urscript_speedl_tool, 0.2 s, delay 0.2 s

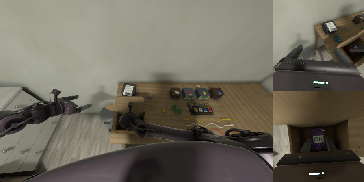R -41 645 225, 1 94 34, 100 -1 0, 49. L -335 504 294, 39 64 66, 86 0 -50, 110. Base. Head -10 53. Camera 1547, 0 80 60, 100 0 0

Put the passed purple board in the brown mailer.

speedl(in_tool([-0.020, 0.000, 0.054, 0.03, 0.00, 0.01]), a=5) # right
rq_move(102) # right
speedl(in_tool([0.000, 0.000, 0.000, 0.00, 0.00, 0.00]), a=5) # left
rq_move(0) # left
set_base([0.000, 0.000, 0.00])
set_head([0.00, 0.00])
